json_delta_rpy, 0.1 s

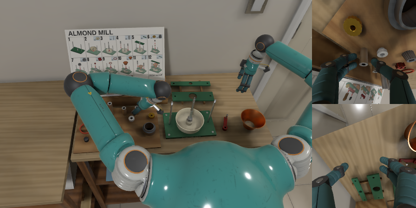R 562 -293 100, 3 11 -99, -96 27 0, 74, tips 0 -46 145, 12 45 147, -12 45 146. L 482 210 51, 34 41 -85, -77 64 0, 33, tips 0 25 145, 12 -25 147, -12 -24 147. Base. Camera -191 207 890, 63 -8 -77, -9 -100 2

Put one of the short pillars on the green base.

{"left": {"grip": 0.22, "thumb": {"thumb_x": 0.0, "thumb_y": -5.1, "thumb_z": 0.2}, "index": {"index_x": 0.0, "index_y": 4.7, "index_z": -0.1}, "middle": {"middle_x": 0.0, "middle_y": 5.0, "middle_z": 0.1}}}
